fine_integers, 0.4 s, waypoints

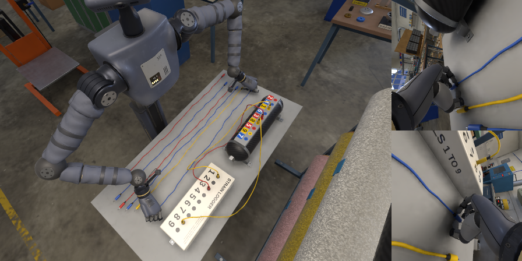R 355 -425 -2, -1 -43 -90, 100 -7 2, 11, tips 17 29 106, 18 65 107, 6 44 74, -10 40 66, -22 40 59. L 321 513 -1, -7 42 -91, -98 -19 -1, 10, tips 18 -29 106, 18 -65 108, 7 -44 75, -10 -40 66, -21 -39 60. Base. Camera 661 -359 978, -38 37 -85, 78 63 -8
35481,-42480,-169,20431,19042,-4377,1058,1711,2876,10597,1766,6477,10727,605,4393,7396,-959,3993,6617,-2166,3951,5919,32148,51316,-127,-21729,17889,4692,1035,1757,-2892,10618,1770,-6493,10759,652,-4361,7457,-954,-4038,6628,-2134,-3892,5959,0,0,0

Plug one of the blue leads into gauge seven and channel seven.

35413,-42479,-235,20437,19066,-4407,369,1711,3324,10648,1823,5955,10817,600,4405,7370,-963,3988,6635,-2154,3952,5929,32549,51344,-130,-20456,19110,4385,308,1757,-3342,10617,1827,-5855,10759,651,-4362,7468,-956,-4042,6643,-2095,-3886,5885,3,0,-1
